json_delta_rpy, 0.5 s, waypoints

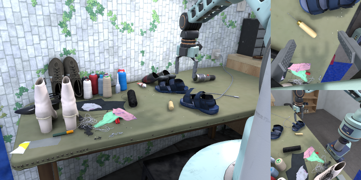R 697 -282 178, 1 0 -100, -91 -42 0, 80. Camera -83 272 450, 87 -34 -36, -36 -93 1

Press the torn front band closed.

{"arm": {"position": {"x": 0.3, "y": -0.2, "z": 1.6}, "rotation": {"roll": 0.4, "pitch": 0.3, "yaw": -0.1}}}
